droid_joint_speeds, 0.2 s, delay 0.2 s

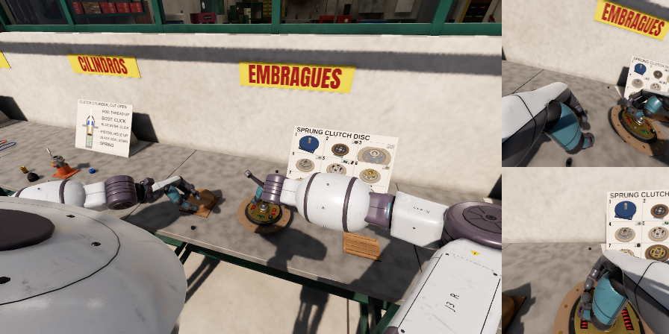R joints 127 43 -106 113 44 -55 119, 790 -28 73, 15 51 -85, 94 -33 -3, 2, tips 24 41 133, 27 71 136, 8 56 79. L joints 100 75 -75 130 52 -39 95, 668 181 120, 13 -69 -71, -98 -19 0, 15, tips 22 -34 153, 23 -83 155, 8 -55 92. Torso joints 368. Base. Camera 113 -175 704, 80 20 -57, 23 -97 -2

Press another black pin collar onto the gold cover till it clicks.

[-0.08, 0.01, 0.02, -0.01, -0.11, 0.05, 0.06, 1.00, 0.000, 0.000, 0.000, 0.000, 0.000, 0.000, 0.000, 0.000, 0.000, 0.00, 0.00, 0.00, 0.00, 0.00, 0.01, 0.00, 0.88, 0.000, 0.000, 0.000, 0.000, 0.000, 0.000, 0.000, 0.000, 0.000, 0.000, 0.000, 0.000, 0.00]
